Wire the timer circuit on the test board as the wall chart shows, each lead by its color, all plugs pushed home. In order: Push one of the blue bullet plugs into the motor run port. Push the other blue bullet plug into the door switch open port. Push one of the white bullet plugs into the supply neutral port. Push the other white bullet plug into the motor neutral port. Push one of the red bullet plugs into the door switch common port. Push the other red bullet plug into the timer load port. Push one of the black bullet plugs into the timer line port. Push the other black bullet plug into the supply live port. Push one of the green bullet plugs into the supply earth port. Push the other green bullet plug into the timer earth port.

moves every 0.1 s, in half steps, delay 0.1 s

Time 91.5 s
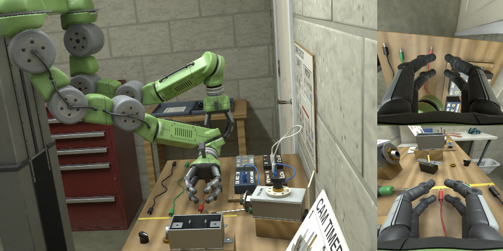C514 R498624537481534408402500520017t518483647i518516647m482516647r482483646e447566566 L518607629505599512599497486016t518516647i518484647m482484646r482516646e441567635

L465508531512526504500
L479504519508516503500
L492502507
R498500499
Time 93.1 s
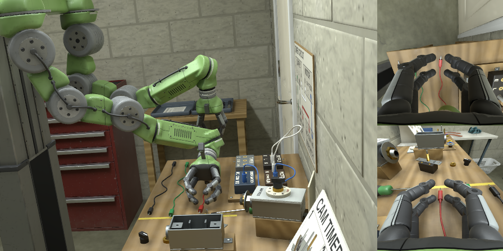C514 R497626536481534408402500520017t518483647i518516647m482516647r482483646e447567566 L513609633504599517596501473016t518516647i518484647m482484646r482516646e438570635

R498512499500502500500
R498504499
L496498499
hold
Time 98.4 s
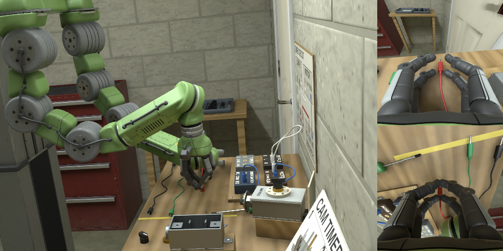C514 R497617542504599510405501531000t518495646i518505647m482507647r482491647e421578541 L511628624527534590596500471016t518516647i518484647m482483647r482516646e438581615

hold
Lt500495500i500505500m500505500r500496500
hold
Lt500495500i500506500r500496500
L499502502t500495500i500506500m500506500r500495500
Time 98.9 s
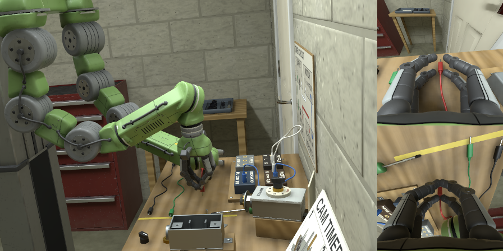C514 R497617542504599510405501531000t518495646i518505647m482507647r482491647e421578541 L510628624527534590596500471007t518511647i518488647m482485647r482513646e438581615

Lt500495500i500506500m500506499r500495500
Lt500495500i500506500m500507499r500495500
Lt500496500m500507499r500495500
Lt500497500m500507499r500495500
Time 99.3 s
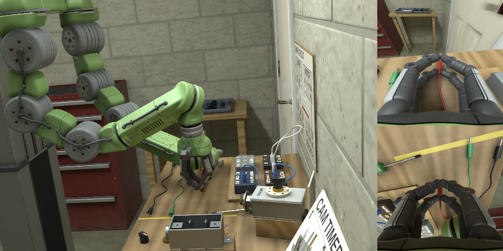C514 R497617542504599510405501531000t518495646i518505647m482507647r482491647e421578541 L510628624527534590596500471000t518507647i518493648m482488648r482509647e438581615

L499496502t500497499i500505498m500505498r500497499
L499484502t500496497i500507496m500507496r500495497
L499470504494500501500t500492496i500512495m500511495r500490495
R497498500 L499456504486500502500t500488494i500518491m500518492r500483492
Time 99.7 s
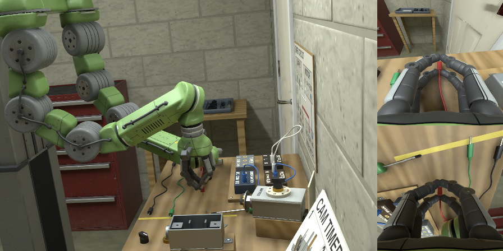C514 R497617542504599510405501531000t518495646i518505647m482507647r482491647e421578541 L511625624527536589596500471000t518506647i518494647m482490647r482508647e437582616

L498460506485500504500t500484492i500523488m500522489r500479489
L498478503
Lt500485493
hold
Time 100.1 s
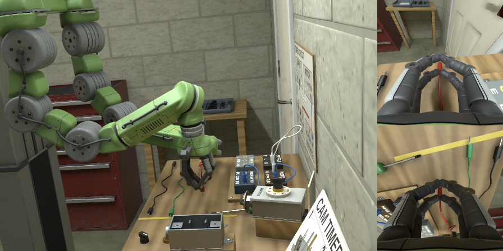C514 R497617542504599510405501531000t518495646i518505647m482507647r482491647e421578541 L511620624527542587596500471000t518505646i518495647m482491647r482507646e435581618

hold
hold
hold
L498482493488490496500
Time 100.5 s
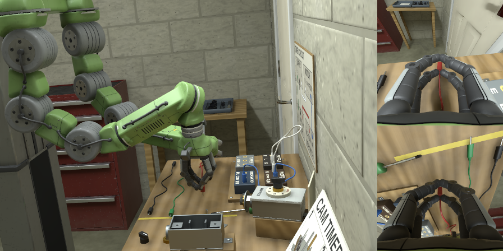C514 R497617541504599510405501531000t518495646i518505647m482507647r482491647e421578541 L511621624526542587596500471000t518505647i518495647m482491647r482507646e435581618

L500466487477482491500
L503458482471478489500
R499496502 L500462483472478491500
R501482508501508498500 L500460483472478491500
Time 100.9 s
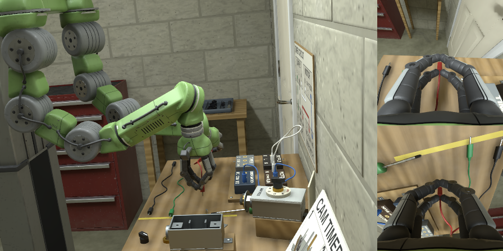C514 R497617541504599510405501531000t518495646i518505647m482507647r482491647e421578541 L511615621519554582598490483000t518505647i518495647m482491647r482507646e438578617

R505470516504516498500 L499460484473478490500
R507462520504520498500 L499462484471478489500
R507460520502520497500 L499464484471478489500
R507460520502520497500 L500462483473478490500
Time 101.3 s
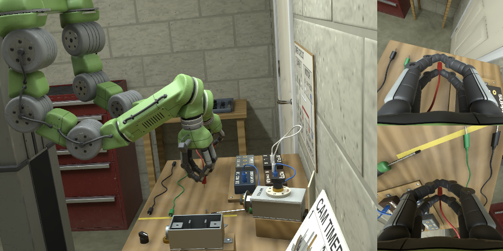C514 R499610545507599511410501543000t518495646i518505647m482507647r482491647e423576542 L511606616511571570598480504000t518505647i518495647m482491647r482507646e441569617

R507460520504520498500 L500462483472478491500
R510462520504520498500 L503466482472478491500
R513464520505520496500 L506468482473478490500
R519466519505520496500 L510470480471478489500
